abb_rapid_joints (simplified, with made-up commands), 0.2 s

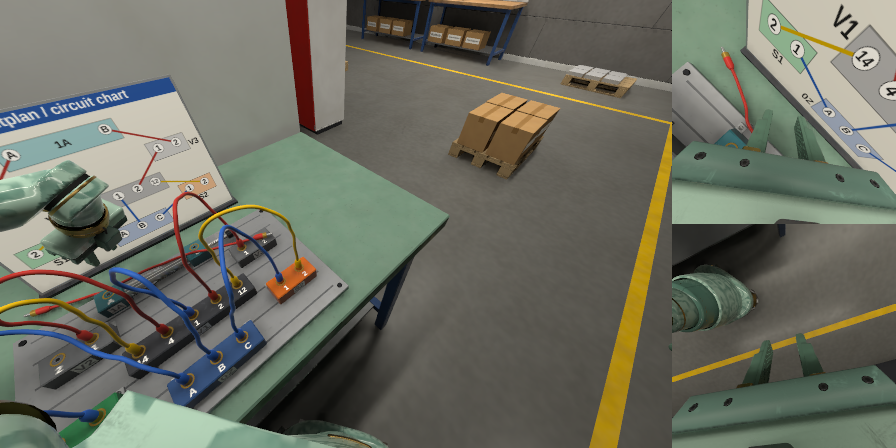R joints 136 90 -119 129 137 -121 31, 331 -397 178, 0 1 -100, 75 -66 0, 34. L joints 75 94 -84 119 -156 107 84, 333 563 80, 1 47 -88, 100 -1 0, 32. Torso joints 340. Base. Head 12 47. Camera 143 17 495, 66 14 -74, 21 -98 0
T_ROB_R: MoveAbsJ [135.9,90.4,-119.1,128.5,137.4,-120.5,31.5], v10, fine, tool0;
T_ROB_R: g_MoveTo 33.7;
T_ROB_L: MoveAbsJ [75.3,94.5,-84.5,118.5,-155.7,106.6,84.3], v10, fine, tool0;
T_ROB_L: g_MoveTo 32.0;
Set_torso [339.9];
Set_base [0.0,0.0,0.0];
Set_head [12.0,47.3];

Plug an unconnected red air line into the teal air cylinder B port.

T_ROB_L: MoveAbsJ [73.2,95.6,-85.1,118.1,-160.5,111.1,88.8], v200, fine, tool0;
Set_base [-0.1,0.0,0.0];
Set_head [11.9,47.3];
